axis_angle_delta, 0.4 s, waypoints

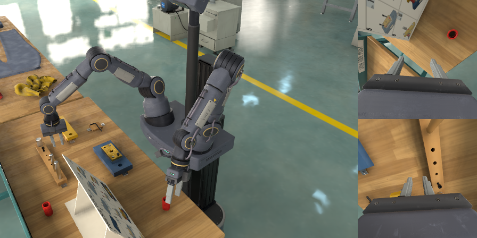R 557 -323 87, 0 0 -100, 97 -26 0, 27. L 398 363 181, 38 18 -91, -84 -33 -42, 70. Base. Camera 911 948 1087, -55 -60 -58, -75 66 2

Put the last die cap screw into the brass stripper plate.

right position: 5.7 -7.0 -0.9; rotation: 0.00 0.01 1.00 14.1
left position: 0.0 0.0 0.0; rotation: 0.85 0.45 0.29 0.1
base: 0.0 0.0 0.0
